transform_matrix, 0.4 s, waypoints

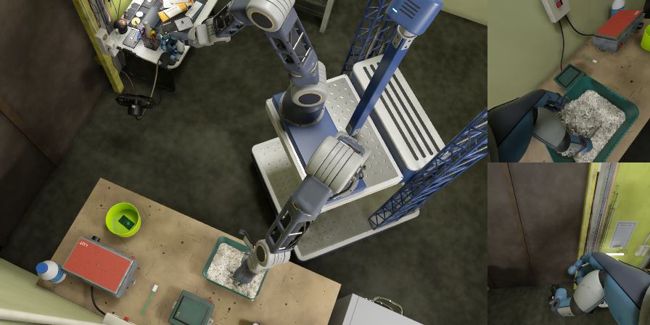R 586 -434 273, 67 21 -71, 30 -95 0, 19, tips 14 18 91, 14 62 92, 5 37 62, -8 34 55. L 599 300 171, -7 -41 -91, -78 -55 31, 62, tips 12 -2 105, 18 -77 105, 3 -77 105, -11 -77 102. Camera 702 503 1545, -16 -35 -93, -93 36 2
right matrix: 0.678 0.298 0.672 0.586 0.211 -0.955 0.210 -0.434 0.704 -0.001 -0.711 0.273; gripper: 0.019; thumb: 0.014 0.018 0.091; index: 0.014 0.062 0.092; middle: 0.005 0.037 0.062; ring: -0.008 0.034 0.055
left matrix: 0.624 -0.778 -0.075 0.599 -0.730 -0.547 -0.410 0.300 0.278 0.310 -0.909 0.171; gripper: 0.062; thumb: 0.012 -0.002 0.105; index: 0.018 -0.077 0.105; middle: 0.003 -0.077 0.105; ring: -0.011 -0.077 0.102

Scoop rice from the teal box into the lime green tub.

right matrix: 0.678 0.299 0.671 0.586 0.212 -0.954 0.211 -0.434 0.704 -0.001 -0.711 0.273
left matrix: 0.649 -0.729 -0.218 0.602 -0.758 -0.598 -0.260 0.298 0.059 0.334 -0.941 0.169; gripper: 0.047; thumb: 0.016 -0.048 0.094; index: 0.017 -0.051 0.103; middle: 0.003 -0.063 0.103; ring: -0.011 -0.070 0.102
